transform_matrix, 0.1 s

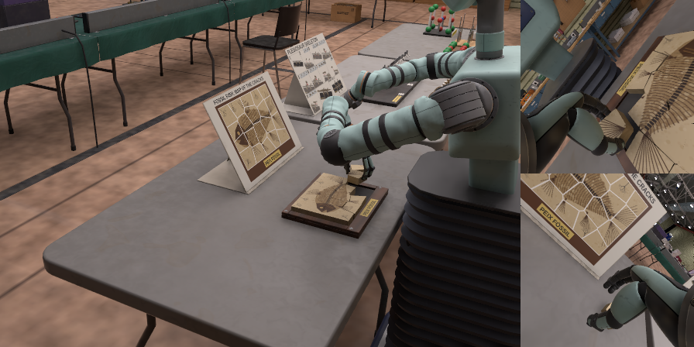R 521 -229 101, 0 0 -100, 100 -9 0, 50, tips 13 8 105, 18 71 106, 4 71 106. L 359 2 64, 0 0 -100, 99 -15 0, 41, tips 12 -12 104, 18 -65 105, 3 -67 106. Base. Camera -55 1443 771, 41 -80 -44, -88 -47 2
right matrix: 0.087 0.996 0.001 0.521 0.996 -0.087 0.003 -0.229 0.003 0.001 -1.000 0.101; gripper: 0.050; thumb: 0.013 0.008 0.105; index: 0.018 0.071 0.106; middle: 0.004 0.071 0.106
left matrix: 0.151 0.988 -0.003 0.359 0.988 -0.151 0.000 0.002 0.000 -0.003 -1.000 0.064; gripper: 0.041; thumb: 0.012 -0.012 0.104; index: 0.018 -0.065 0.105; middle: 0.003 -0.067 0.106
base: 0.000 0.000 0.000

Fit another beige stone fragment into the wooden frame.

right matrix: 0.087 0.996 0.001 0.521 0.996 -0.087 0.003 -0.230 0.003 0.001 -1.000 0.101; thumb: 0.013 0.009 0.105; middle: 0.004 0.071 0.105
left matrix: 0.143 0.990 -0.016 0.359 0.990 -0.143 -0.001 0.003 -0.004 -0.015 -1.000 0.063; gripper: 0.026; thumb: 0.013 -0.031 0.101; index: 0.017 -0.054 0.104; middle: 0.004 -0.060 0.104
